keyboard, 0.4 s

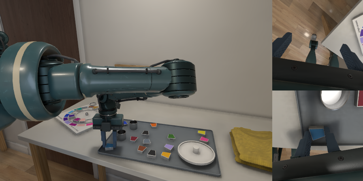R -113 426 604, -1 100 -6, 100 1 -7, 30. L -613 229 836, 0 100 0, 100 0 3, 110. Base. Camera 450, -1 32 95, 100 2 0

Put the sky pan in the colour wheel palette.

R> a6 r36 w8 e1 x3
